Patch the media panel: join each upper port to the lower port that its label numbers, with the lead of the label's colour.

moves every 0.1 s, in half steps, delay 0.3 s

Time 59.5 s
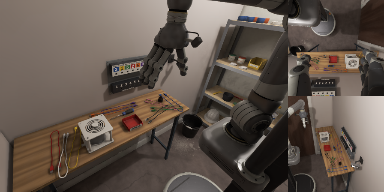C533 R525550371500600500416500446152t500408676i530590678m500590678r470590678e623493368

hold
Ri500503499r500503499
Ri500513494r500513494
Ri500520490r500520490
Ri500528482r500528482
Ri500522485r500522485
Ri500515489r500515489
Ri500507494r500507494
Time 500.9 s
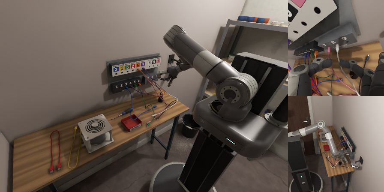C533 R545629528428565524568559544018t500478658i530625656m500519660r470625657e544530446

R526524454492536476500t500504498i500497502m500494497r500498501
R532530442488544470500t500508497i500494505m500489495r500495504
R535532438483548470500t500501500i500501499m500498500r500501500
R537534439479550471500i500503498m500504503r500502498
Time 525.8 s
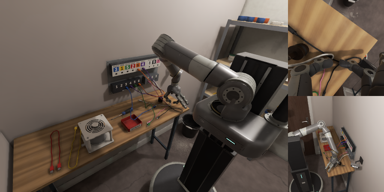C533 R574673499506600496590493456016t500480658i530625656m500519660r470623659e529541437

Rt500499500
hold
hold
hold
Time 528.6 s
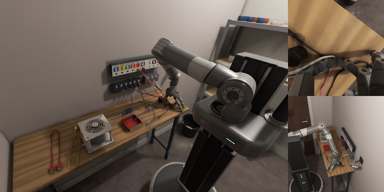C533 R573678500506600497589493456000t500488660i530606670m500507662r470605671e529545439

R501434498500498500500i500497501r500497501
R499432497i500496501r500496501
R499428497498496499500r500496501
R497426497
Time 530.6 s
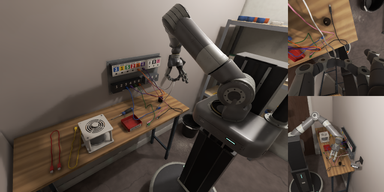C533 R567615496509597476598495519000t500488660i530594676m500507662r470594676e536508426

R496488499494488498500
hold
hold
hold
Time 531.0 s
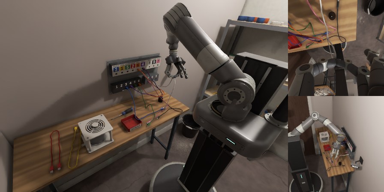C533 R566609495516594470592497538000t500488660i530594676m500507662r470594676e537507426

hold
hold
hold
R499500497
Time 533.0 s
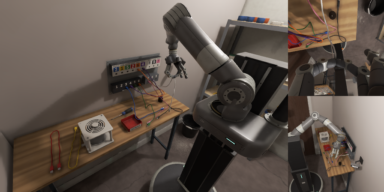C533 R566609495516594470592497538000t500488660i530594676m500507662r470594676e537507426

hold
hold
hold
hold
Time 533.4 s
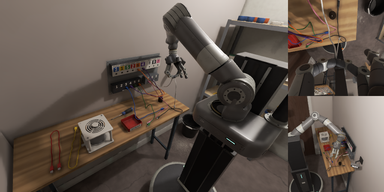C533 R566609495516594470592497538000t500488660i530594676m500507662r470594676e537507426

hold
hold
hold
hold
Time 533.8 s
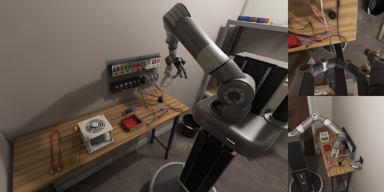C533 R566609495516594470592497538000t500488660i530594676m500507662r470594676e537507426

hold
hold
hold
hold
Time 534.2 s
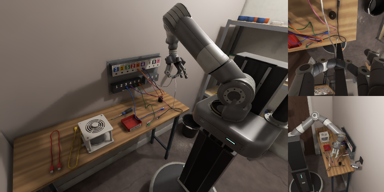C533 R566609495516594470592497538000t500488660i530594676m500507662r470594676e537507426

hold
hold
hold
hold
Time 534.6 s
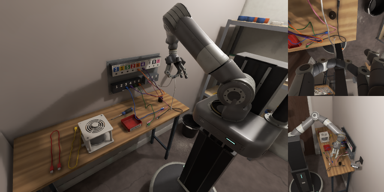C533 R566609495516594470592497538000t500488660i530594676m500507662r470594676e537507426

R504508518506498502500
R507518539511496504500
R510524548514494503500
R510526548516494504500
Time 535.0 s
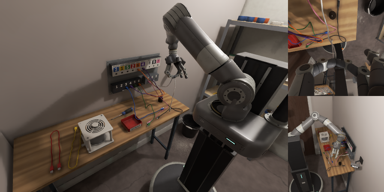C533 R566609496516594471592497538000t500488660i530594676m500507662r470594676e537507426

R510526548516494504500
R510528548518494504500
R509532550518494504500
R508534548518494504500
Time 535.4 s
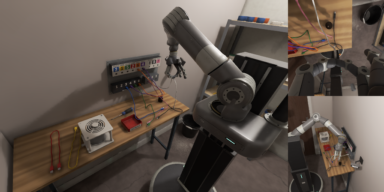C533 R568615506514597481591495542000t500488660i530594676m500507662r470594676e538511429

R508538548518494504500
R508540548518494504500
R506544547516494504500
R506546543515494501500
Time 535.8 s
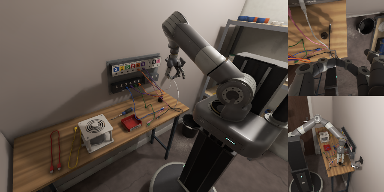C533 R570622518512599493589493545000t500488660i530594676m500507662r470594676e538515433

R507550539511494500500
R506552536507494498500
R503556531505494498500
R504556525503496499500
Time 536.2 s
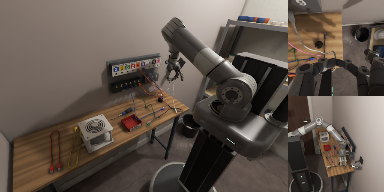C533 R572632528510599504587489549000t500489660i530594676m500507662r470594676e539521438

R501556513503496499500
R502556507
R499556497m500466471
R498554493
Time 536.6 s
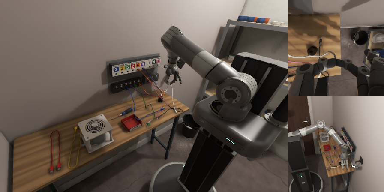C533 R573645534511599506585487552000t500489660i530594676m500507662r470594676e540531444

R498552489
R497548480
R495540473
R495534466
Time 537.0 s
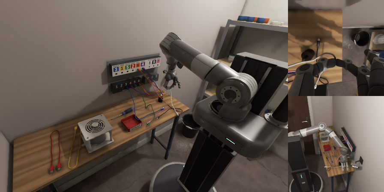C533 R573657534512599507584486552000t500488660i530594676m500507662r470594676e540539447

R494530464
R493526461
R493520461e477504481
R493516461e477504481
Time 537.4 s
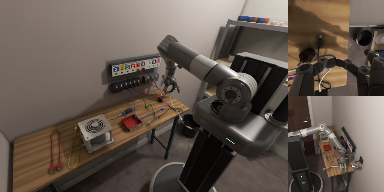C533 R572666528511599507584486552000t500488660i530594676m500507662r470594676e537542445

R495514462e483496483
R495512462e487490484
R495510462e487490484
R493508461e487490484
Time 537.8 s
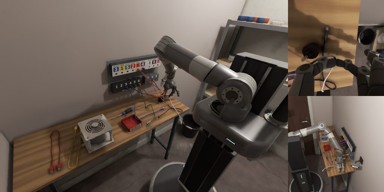C533 R570671519511599508584486552000t500488660i530594676m500507662r470594676e533543441

R494508464
R495506468
R498502482
R498500493498500499500
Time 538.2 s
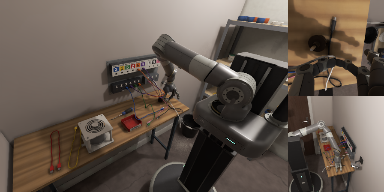C533 R569673511511599508584486552000t500488660i530594676m500507662r470594676e530540438

hold
hold
hold
hold
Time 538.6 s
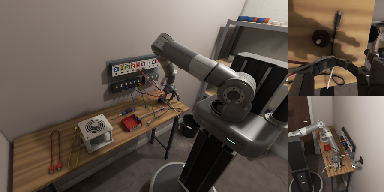C533 R568673507512599507584486552000t500488660i530594676m500507662r470594676e528539436

hold
hold
hold
hold
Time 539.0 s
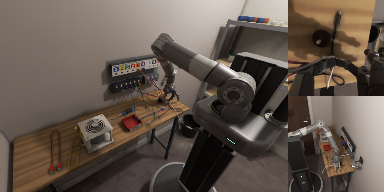C533 R568673507512599507584486552000t500488660i530594676m500507662r470594676e528539436

hold
hold
hold
hold
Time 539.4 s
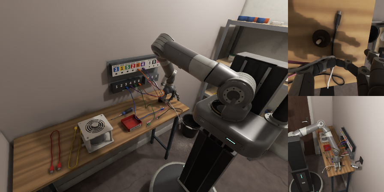C533 R568673507512599507584486552000t500488660i530594676m500507662r470594676e528539436

hold
hold
hold
hold
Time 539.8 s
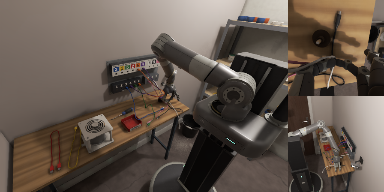C533 R568673507512599507584486552000t500488660i530594676m500507662r470594676e528539436

hold
hold
hold
R513500511500502500500
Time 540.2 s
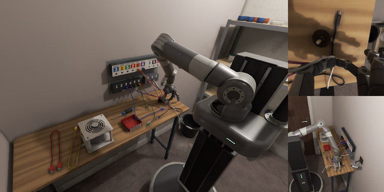C533 R568673507512599507584486552000t500488660i530594676m500507662r470594676e528539436

R526502522500504500500
R530502528500506500500
R527500531502506501500
R522502532503506499500
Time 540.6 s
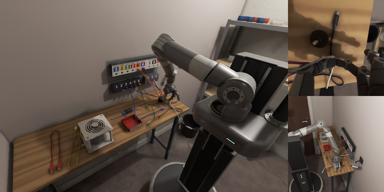C533 R570673509512599507585486551000t500488660i530594676m500507662r470594676e529540437

R515502533501506498500
R506504536501508498500
R501504537503508499500
R498504533503506499500
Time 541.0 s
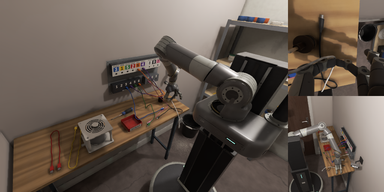C533 R576674516513599507587486547000t500488660i530594676m500507662r470594676e533543442

R499502532501506498500
R499504519
hold
hold
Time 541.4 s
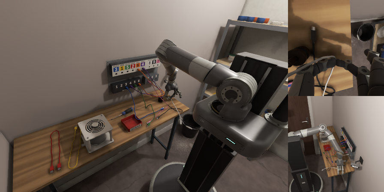C533 R576675523514599507589484542000t500488660i530594676m500507662r470594676e535548445

hold
hold
Ri500501500m500467472r500501500
Rt500515488i500508496m500476480r500508497
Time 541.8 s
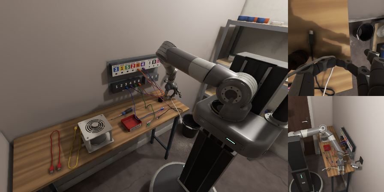C533 R576675525515599507590484542000t500488660i530594676m500507662r470594676e536550446

Rt500500495i500520489m500497492r500520489
Rt500489498i500523486m500512497r500522487
Rt500487499i500521487m500515498r500519487
Rt500486501i500514489m500515501r500514489
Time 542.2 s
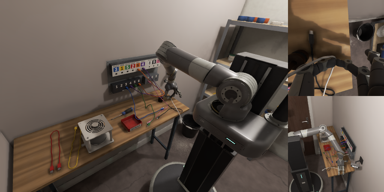C533 R576675525514599507590484542000t500488660i530598674m500507662r470599674e536550446

Rt500490500i500508494m500507501
Rt500493500m500502501
hold
hold
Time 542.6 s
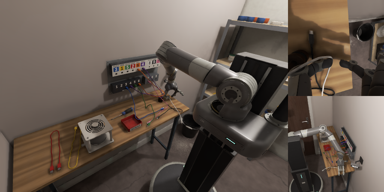C533 R576675525514599507590484542022t500476658i530622659m500521659r470622659e536550446

Rt500500501
Rt500501501
R500496500t500502500
R500480500t500503500
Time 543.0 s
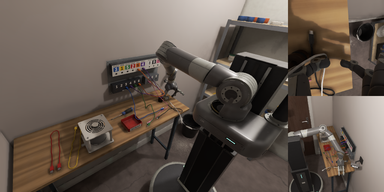C533 R576675525514599507590484542027t500471657i530625657m500522660r470624657e536550446

R503464499t500503500
R503454497t500503500
R507452494499500502500t500503500
R510452484499502502500
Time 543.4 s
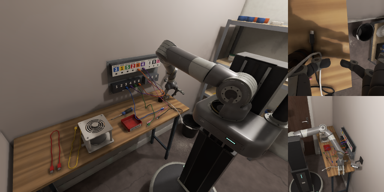C533 R576672525514599507590484542025t500473658i530625657m500522660r470625657e536548445

R514454473497504503500t500502500
R518458464497504503500
R520462458498506506500
R518468462498506506500
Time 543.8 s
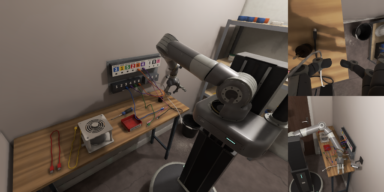C533 R578662522513599507590485541022t500476658i530625657m500522660r470625657e535540443

R516474469497504503500
R508486484
R502496494
hold
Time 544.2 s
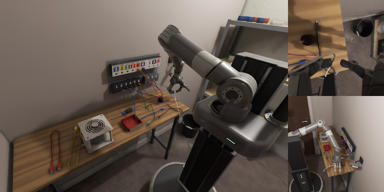C533 R581654514510599505592489537022t500477658i530625657m500522660r470625657e536530440

Rt500499500
Rt500499499
hold
hold
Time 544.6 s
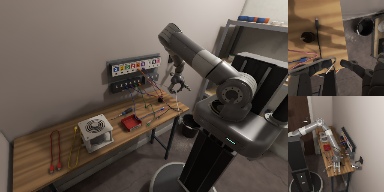C533 R582653513510599504592489537022t500477658i530625657m500522660r470625657e536528439

hold
hold
hold
Rt500499501
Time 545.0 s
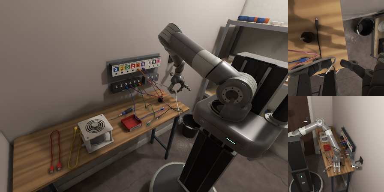C533 R582653513510599504592489537022t500476657i530625657m500522660r470625657e536528439

hold
hold
hold
hold
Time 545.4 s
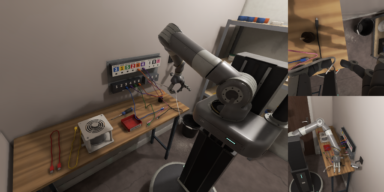C533 R582653513510599504592489537023t500476657i530625657m500522660r470625657e536528439

hold
hold
R498516512499498502500t500494500m500506500
R495534526t500484501m500514502
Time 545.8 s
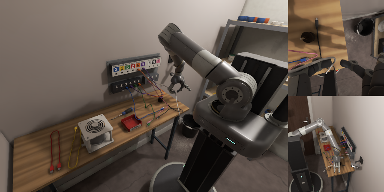C533 R582653513510599504592489537023t500476658i530625657m500522660r470625657e536528439

R495544532499496504500t500480505m500515505
R491548531499494504500t500481505
R492546527499496504500t500486504m500505502
R493544525498498506500
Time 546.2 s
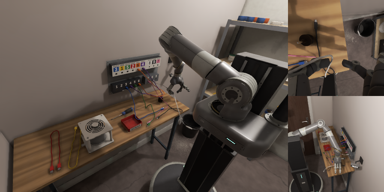C533 R581658516509600503592491539039t500468659i530625657m500530661r470625657e537531442

R492544521500498506500t500496501
R494542517499498508500t500501500
R493538512497500508500t500503499
R494532511498500506500t500505498
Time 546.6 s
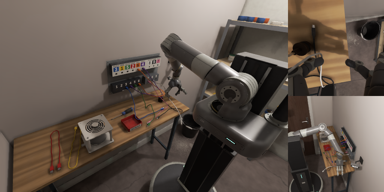C533 R580668522505600502591495542063t500452664i530625657m500538664r470625657e542540448

R496520505t500505498
Rt500505498
Rt500505499
R500496500t500504500
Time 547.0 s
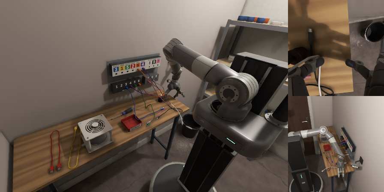C533 R578677525500600500591500542060t500455663i530625657m500538664r470625657e546547453

R499480497t500503500
R498460493t500502500
R500450487
R505448481500502500500t500501501
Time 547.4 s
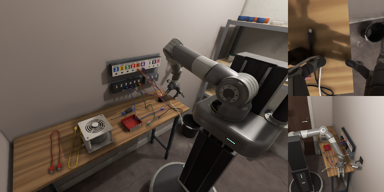C533 R578676525500600500591500542054t500460662i530625657m500538664r470625657e546547453

R513452471501504498500
R520456463500506496500t500500501
R521464461500506496500
R519472465499506497500
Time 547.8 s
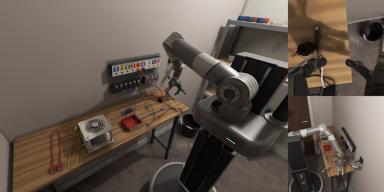C533 R579665522500600501591499541053t500462662i530625657m500538664r470625657e544539450

R512486479t500499500
hold
hold
R499500502501500498500
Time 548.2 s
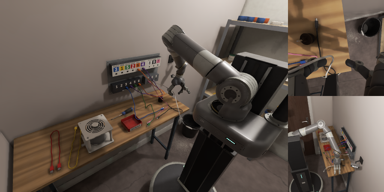C533 R583658514503600501593497537053t500461663i530625657m500538664r470625657e542530445

Rt500499500
R499500497500500500500
hold
R500500500
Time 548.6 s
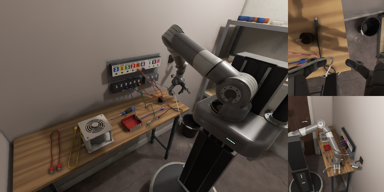C533 R583658514503600502593496537054t500461663i530625657m500538664r470625657e541529444

hold
hold
hold
hold
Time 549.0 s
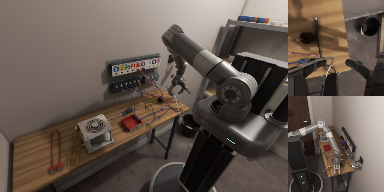C533 R583658513503600501593496537054t500460663i530625657m500538664r470625657e541529444

hold
R498514512499498502500
R494530523499496504500
R493540530499494504500
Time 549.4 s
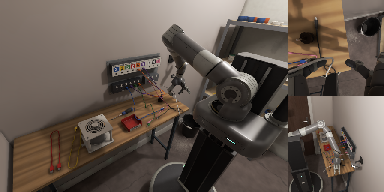C533 R583658513503600501593497537054t500460663i530625657m500538664r470625657e541529444

R493542531499494504500
R491540529
R490538526499498502500
R489536524
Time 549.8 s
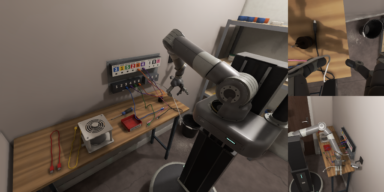C533 R582665519501600500591499541054t500460663i530625657m500538664r470625657e544535448

R489534524501500503500
R490530522501500503500t500500499
R493524514
R500510489502502501500
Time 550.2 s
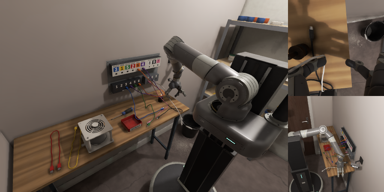C533 R579674524500600499591501542054t500460663i530625657m500538664r470625657e547544453

R509498463502506501500
R512492449500506500500
R514492444501506498500
R514492444501506498500
